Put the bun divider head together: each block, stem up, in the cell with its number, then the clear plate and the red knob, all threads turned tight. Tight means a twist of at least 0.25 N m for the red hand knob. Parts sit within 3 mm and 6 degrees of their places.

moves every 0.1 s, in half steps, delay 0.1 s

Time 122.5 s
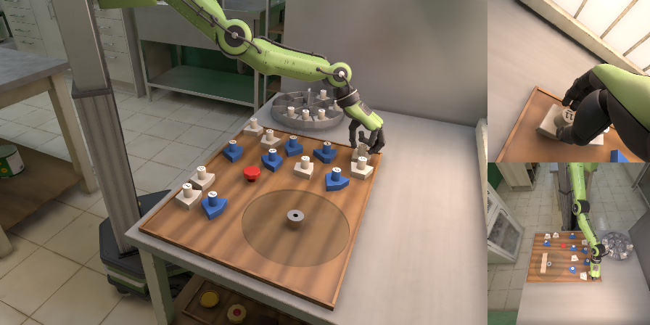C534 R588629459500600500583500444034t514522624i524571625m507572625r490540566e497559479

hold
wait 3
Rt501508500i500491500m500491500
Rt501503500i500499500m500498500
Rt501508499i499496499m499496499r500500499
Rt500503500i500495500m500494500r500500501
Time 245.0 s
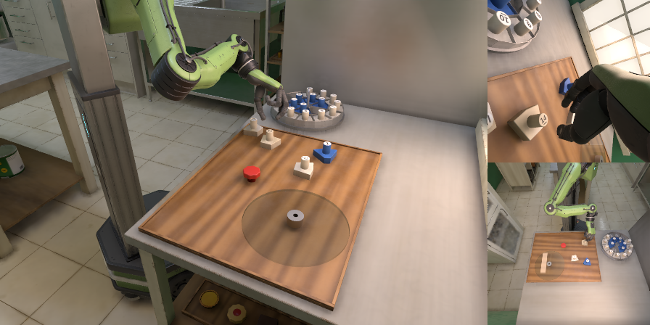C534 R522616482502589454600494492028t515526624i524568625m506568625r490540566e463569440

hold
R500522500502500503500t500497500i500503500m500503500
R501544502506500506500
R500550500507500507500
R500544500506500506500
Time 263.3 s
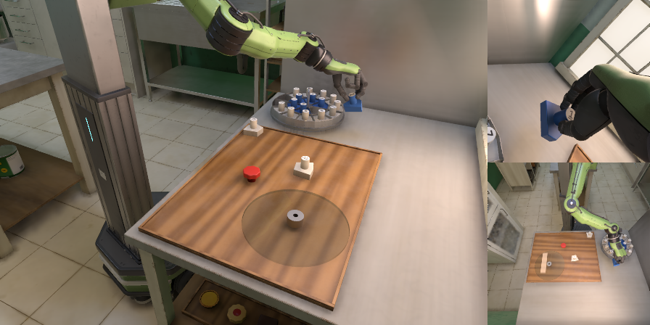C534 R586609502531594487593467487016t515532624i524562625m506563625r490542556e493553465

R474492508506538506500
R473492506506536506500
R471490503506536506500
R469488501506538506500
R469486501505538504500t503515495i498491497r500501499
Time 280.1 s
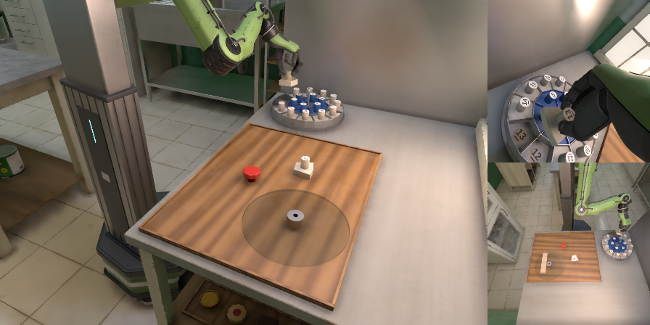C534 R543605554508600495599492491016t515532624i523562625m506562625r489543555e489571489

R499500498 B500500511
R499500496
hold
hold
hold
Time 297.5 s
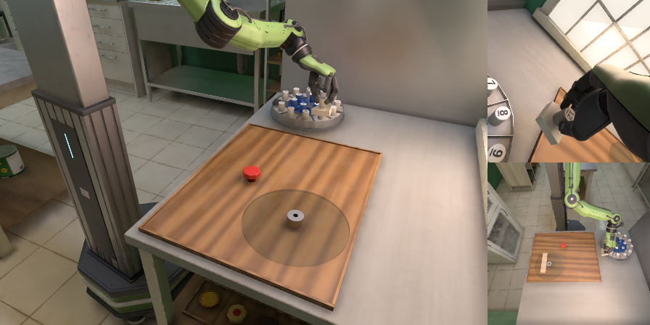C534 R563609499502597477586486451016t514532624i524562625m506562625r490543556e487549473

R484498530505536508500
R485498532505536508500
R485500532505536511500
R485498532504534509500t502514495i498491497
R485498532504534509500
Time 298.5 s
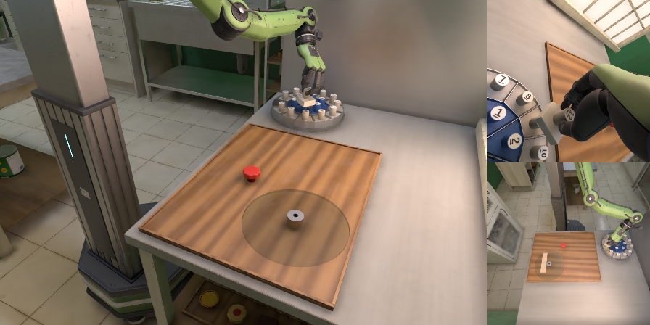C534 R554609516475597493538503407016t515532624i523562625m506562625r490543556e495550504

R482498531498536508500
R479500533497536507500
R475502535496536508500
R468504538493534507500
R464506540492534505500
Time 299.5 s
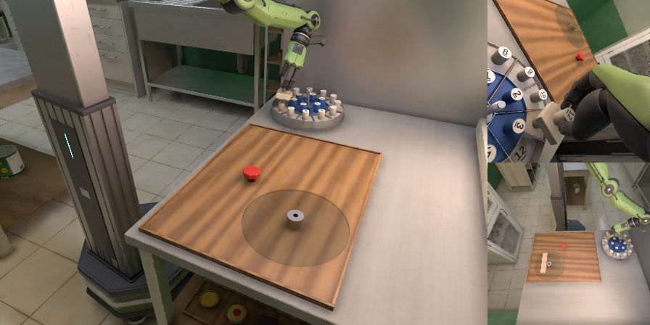C534 R539611534464593501483495402016t515532624i523562625m506562625r490543556e499539528

hold
hold
hold
hold
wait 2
R496500483499502506500
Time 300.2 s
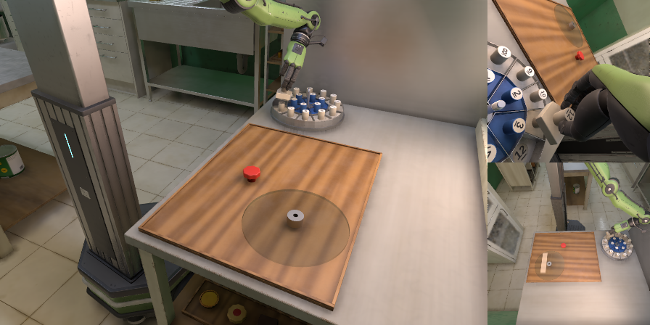C534 R540611534464593501484495401016t515532624i523562625m506562625r490543556e499539528

R492500467495504511500
R491498461493504512500
R490498463493504512500
R492498477
R497498492499502503500
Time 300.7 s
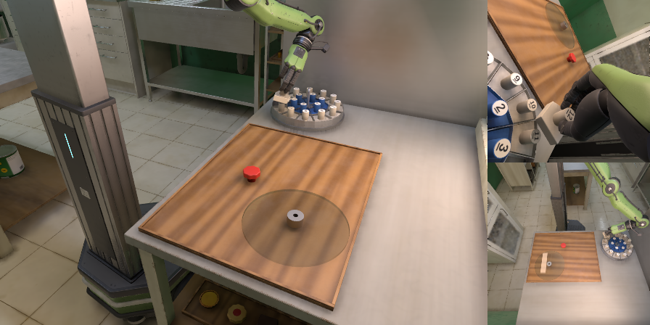C534 R537611525456590498481489402016t515532624i523562625m506562625r490543556e501537526

hold
hold
B500500501
B500500511
B500500527
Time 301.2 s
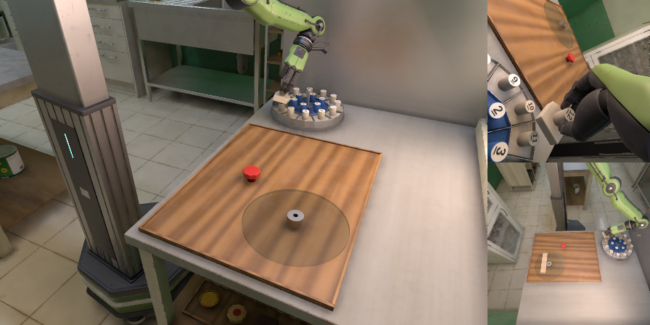C534 R537611526456590498481489402016t515532624i523562625m506562625r490543556e502536528

R498498504 B500500539
B500500538
B500500523
hold
R500500493
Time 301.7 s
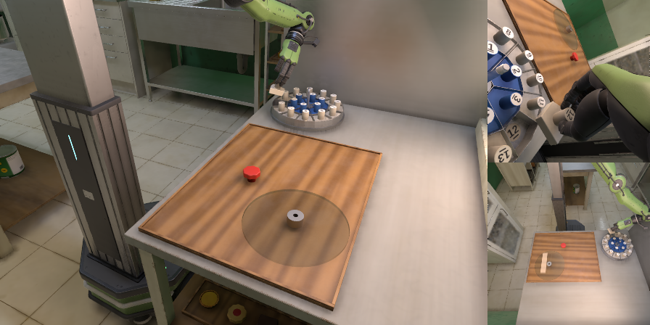C534 R535610542456590494491489401016t515532624i523562625m506562625r490543556e499537539

hold
R500500500
hold
hold
hold
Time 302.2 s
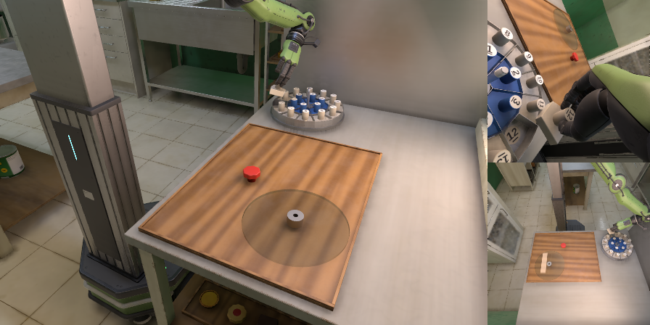C534 R535611541456590494491489401016t515532624i523562625m506562625r490543556e500536538

R508504516503496491500
R513508530507492481500
R507520529504492473500
R495532515502494470500
R489536505502498475500
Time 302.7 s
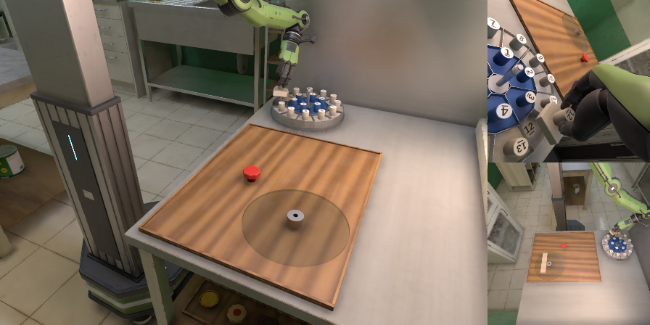C534 R537615546473596495495493400016t515532624i523562625m506562625r490543556e494546534

R491532501502500482500
R497520499503500491500
hold
hold
hold
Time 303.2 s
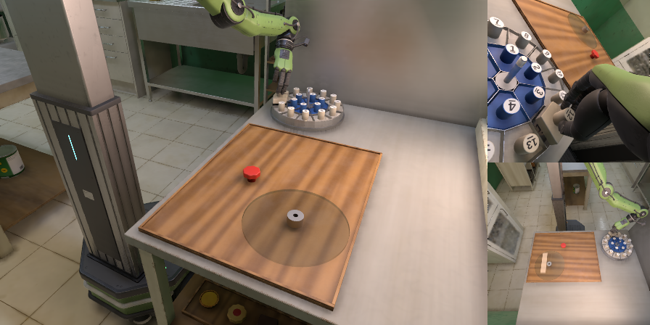C534 R536620546481598496495495400016t515532624i523562625m506562625r490543556e491550531

hold
hold
R500498500500500500500
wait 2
R499500498
Rt501514496
hold
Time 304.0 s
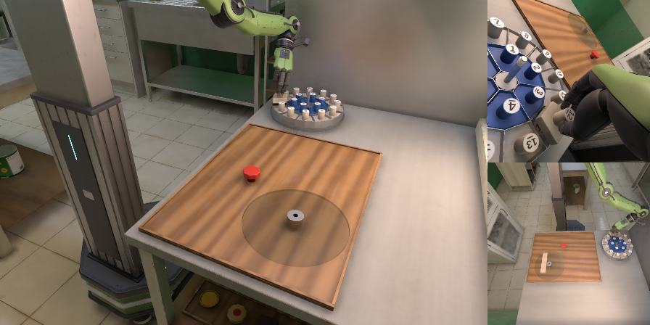C534 R536620546481598496495495400016t515532624i523562625m506562625r490543556e491550531

R500502500
R498506501
R498510501502500499500
R500514500
R499518498502500499500
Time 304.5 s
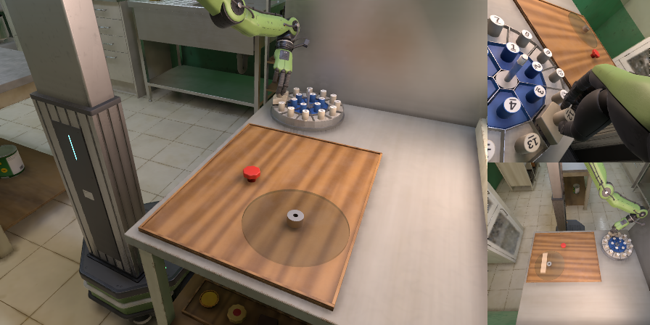C534 R536621546482598497495496400016t514531624i523562625m506561625r490543556e490550531

R500524500503500501500
R499528498503500501500
R499526498
R499518498502500499500
hold
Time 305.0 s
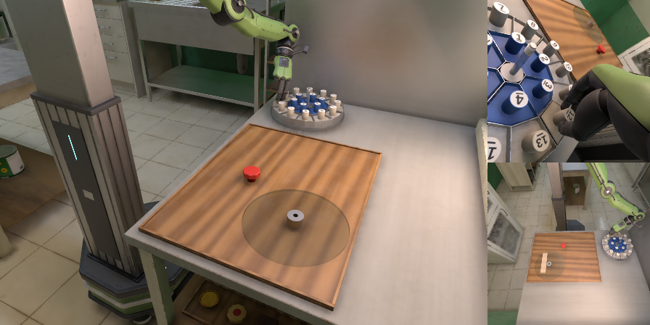C534 R536628545481598499494498400016t514531624i523562625m506561625r490543556e491549534

hold
Rt500512497i499494498m500495498
Rt500504499i500498499m500498499
Rt500499500i500501500m500501500
Rt500498500i500502500m500502500
Rt500497500i500503500m500503500
Rt500497500i500503500m500504500
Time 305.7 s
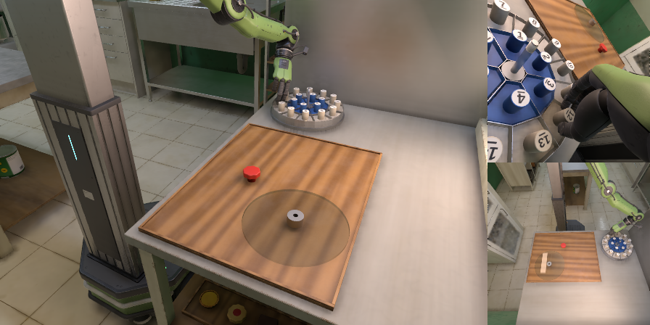C534 R536628545482598500494499400020t514529624i523564625m506563625r490543556e491549534

hold
Ri500502500m500503500r500498504
R500496500i500502500r500497506
R503474501497500499500t501499500r500497507
R508450495494500502500r500499506
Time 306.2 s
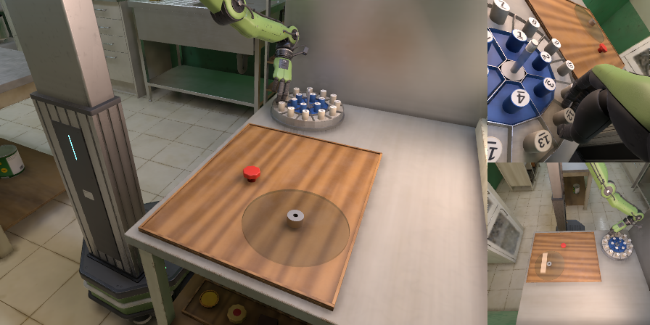C534 R536627545482598499494498400027t514526624i524568625m506568625r490541561e491549533

R526444471491502504500
R545450444492500505500
R553460424493492504500r500500501
R553472417494486502500
R559480423498486501500
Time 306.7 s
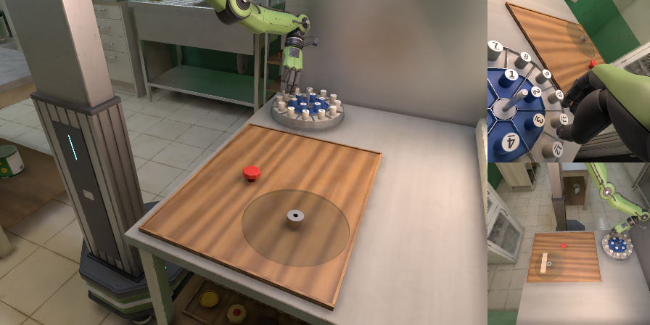C534 R545615532479597492498491400028t515526624i524568625m506568625r490540566e497547523

R566482440506490501500
R562490459511498502500
R552500470514502500500
R551510464513498491500
R556518451508490480500
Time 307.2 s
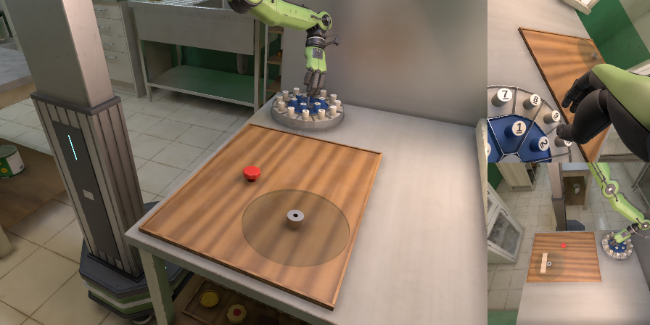C534 R561613519479598499503499400028t515526624i524568625m506568625r490540566e506534524

R554520448502482475500
R547518455498478475500
R531522468498484479500
R515526478501494487500
R503518491503498493500
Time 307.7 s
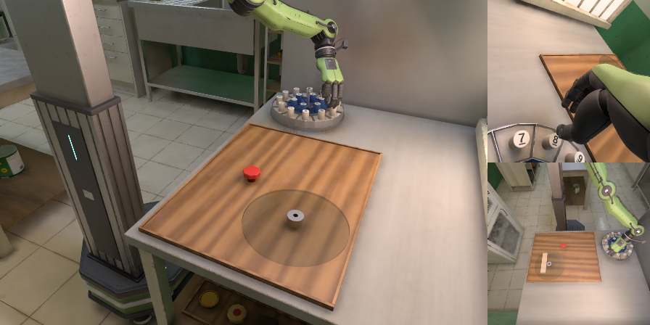C534 R573618508498600499516500401028t515526624i524568625m506568625r490540566e505538516

R502506499501500497500
hold
hold
hold
hold
B500500497
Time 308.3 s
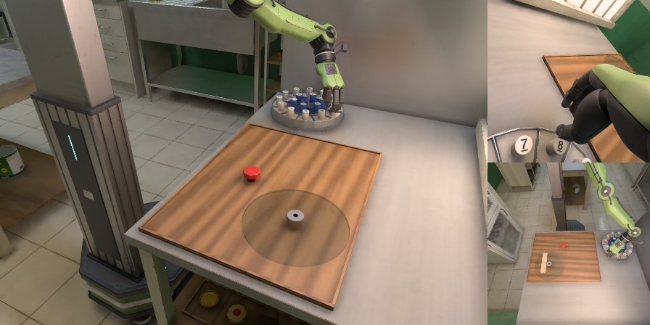C534 R574620507500600500517500401028t515526624i524568625m506568625r490540566e505539515

B500500488
R499500498 B500500475
R499502496 B500500462
B500500451
R501500497 B500500441
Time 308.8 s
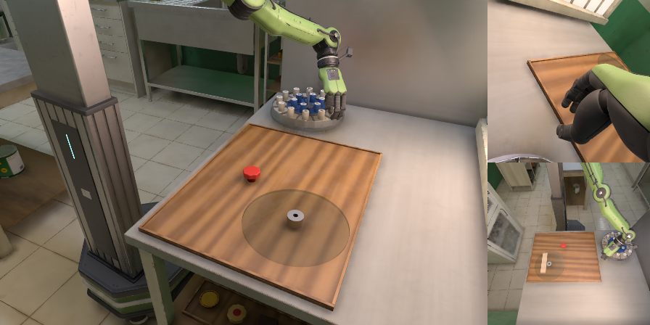C534 R572620488499600500506500400028t515526624i524568625m506568625r490540566e504539504

B500500433
R499498498 B500500428
B500500424
R499500498 B500500422
B500500423
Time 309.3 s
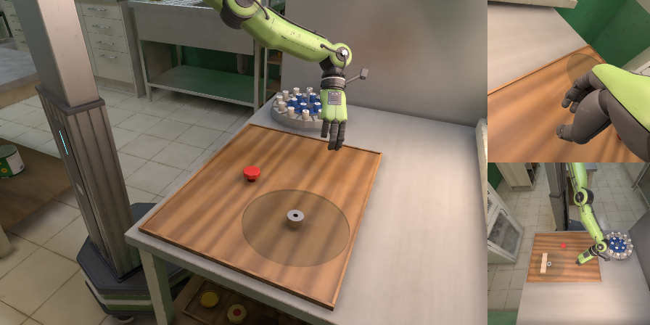C534 R559620440499600500479500402028t515526624i524568625m506568625r490540566e498539473

B500500426
B500500432
B500500439
R501498502 B500500448
B500500459
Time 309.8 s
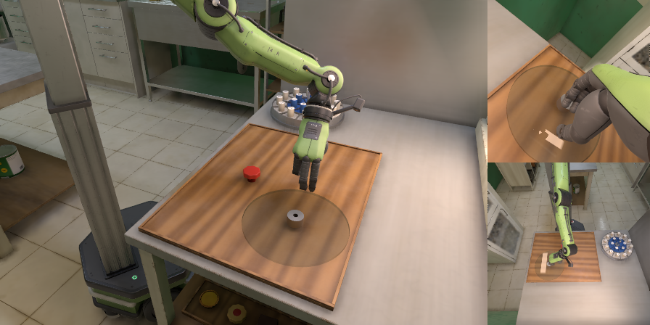C534 R536620401499600500456500410028t515526624i524568625m506568625r490540566e485538449

R502498503 B500500471
B500500484
R502500506
R501500504
hold
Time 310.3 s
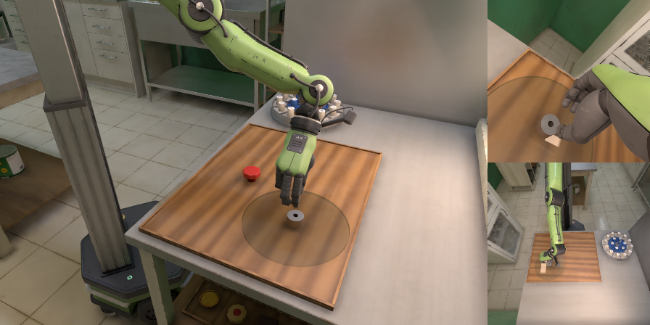C534 R530620394500600500451500413028t515526624i524568625m506568625r490540566e481539444

hold
hold
R500510500500490500500t500496500i500504500m500505500
R502522499500482500500t500487500i500513500m500513500
R502530499500476500500t500487500i500513500m500513500
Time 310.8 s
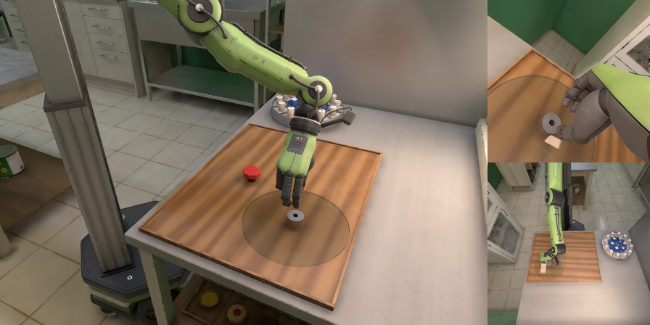C534 R530622394499600500457500410038t515521624i524573625m506574625r490540566e480540443

R501530497500472500500
R501532497502470499500
R501530497501468497500
R500530500499468498500
R500532500500468500500
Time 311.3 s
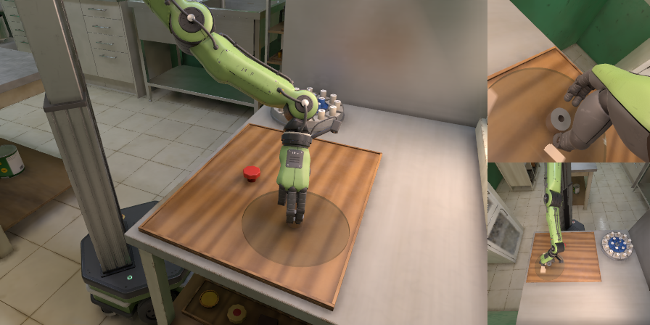C534 R530631393500600500484500401055t515512624i524582625m506582625r490540566e473546442

R502528499500470500500
R500524500500474500500
R500514500
R500504500500496500500
R501500502
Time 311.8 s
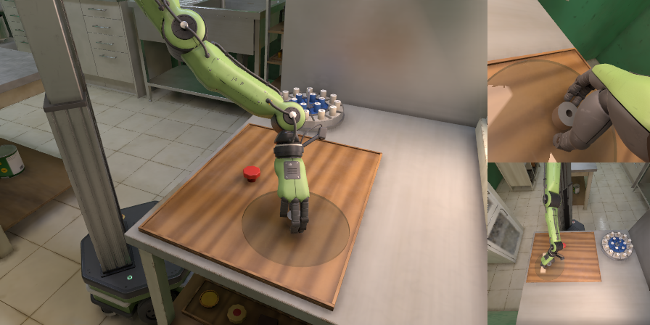C534 R530635393500600501502501400055t515512624i524582625m506582625r490540566e471548442

R501500502
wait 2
Rt500510500i500492500m500492500
Rt500513500i500488500m500488500
Rt500512500i500488500m500488500
Rt500503500i500496500m500496500
